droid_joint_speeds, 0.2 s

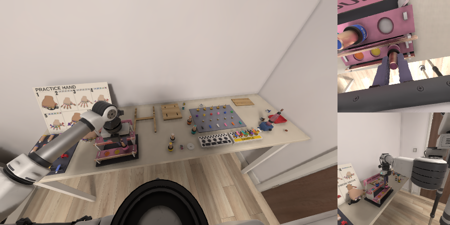R joints -89 93 87 127 86 90 141, 585 164 114, 0 0 -100, 2 -100 0, 17. Torso joints 633. Base. Head -10 45. Camera 250 -14 627, 70 -12 -71, -17 -98 0

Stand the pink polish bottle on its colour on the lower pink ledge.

[-0.05, -0.09, 0.15, 0.04, 0.18, -0.11, -0.03, 0.90, 0.000, 0.000, 0.000, 0.00, 0.00, 0.00]
